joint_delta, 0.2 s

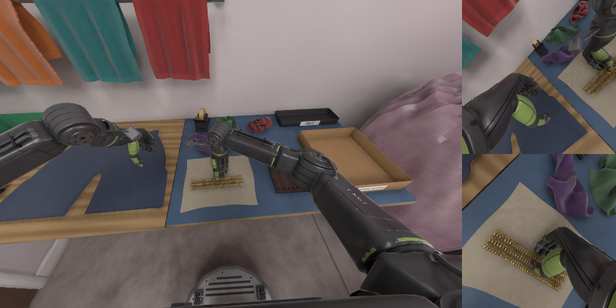R joints 68 5 -76 69 61 -86 56, 492 39 800, -50 0 -87, 86 8 -50, 20, tips 15 27 124, 21 62 125, 4 62 125, -13 65 122, -28 67 109. L joints 77 68 -68 121 66 -74 43, 466 260 969, -1 0 -100, -98 18 1, 52, tips 15 -13 124, 21 -80 125, 4 -80 125, -12 -81 122, -27 -83 109. Torso joints 374. Base. Head -3 46. Camera 102 -2 1343, 69 -4 -72, -5 -100 0

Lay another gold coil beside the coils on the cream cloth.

R511501494500512500502510t500500500i500509500m500510500r501503499l501503500 L500500500500499501500501t500500500i500499500m500500500r500500500l500500500 B500500500
